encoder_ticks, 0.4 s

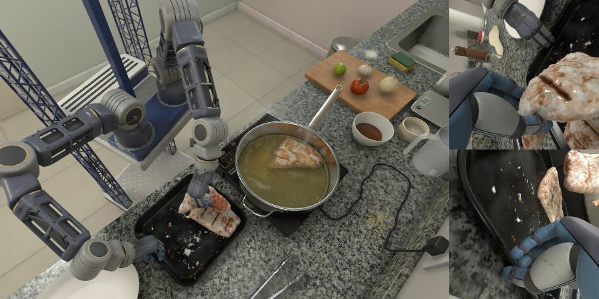R joints -83 -72 -105 96 -31 59 -106, 567 -455 1055, 29 -6 -95, 22 97 0, 9, tips 13 26 104, 18 49 105, 3 47 105, -11 43 102. L joints -28 28 13 95 33 28 -89, 634 -263 1187, 31 0 -95, 7 100 3, 18, tips 19 -23 107, 18 -55 107, 3 -51 106, -10 -41 99. Torso joints 670. Camera 830 -490 1898, -28 48 -83, 86 51 1
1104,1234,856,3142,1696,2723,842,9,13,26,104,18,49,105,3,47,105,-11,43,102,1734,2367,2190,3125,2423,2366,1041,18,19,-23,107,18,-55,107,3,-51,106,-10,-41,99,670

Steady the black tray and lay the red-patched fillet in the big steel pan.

1104,1234,855,3142,1695,2721,842,0,13,32,103,18,49,105,3,44,104,-11,43,102,1727,2360,2181,3118,2415,2377,1058,3,18,-35,104,17,-45,104,4,-43,102,-10,-42,100,671
